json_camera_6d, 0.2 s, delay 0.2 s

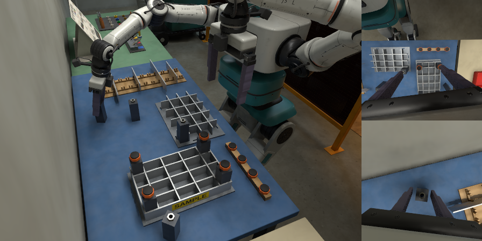R -337 -52 1026, -26 73 63, 3 -64 76, 60. L 127 -95 714, 0 77 64, 48 56 -67, 128. Base. Camera 687, 0 -76 -64
{"right": {"position": [-0.337, -0.052, 1.026], "rotation": [-0.966, -0.213, -0.144, 0.028, -0.645, 0.764], "gripper": 0.060}, "left": {"position": [0.127, -0.095, 0.714], "rotation": [0.875, -0.313, 0.368, 0.483, 0.562, -0.671], "gripper": 0.128}, "base": [0.000, 0.000, 0.000]}

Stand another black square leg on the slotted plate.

{"right": {"position": [-0.337, -0.051, 1.027], "rotation": [-0.967, -0.212, -0.144, 0.028, -0.644, 0.764], "gripper": 0.020}, "left": {"position": [0.127, -0.095, 0.714], "rotation": [0.875, -0.313, 0.369, 0.483, 0.562, -0.671], "gripper": 0.128}, "base": [0.000, 0.000, 0.000]}
